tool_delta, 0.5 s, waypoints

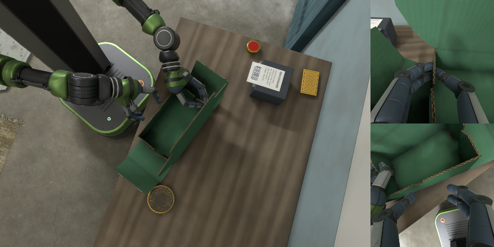R -132 862 234, 43 87 -22, -77 23 -60, 61, tips 0 -41 146, 12 37 146, -12 38 146. L 48 880 259, 70 44 -56, -62 0 -79, 0, tips 0 9 144, 12 -5 146, -12 -5 146. Base. Camera 929, -1 98 21, 100 1 0

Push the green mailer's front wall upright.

R590538475500520475499t500502499i500500500m500500500 L494502502500504500500t500481490i500515493m500515493 B500500500
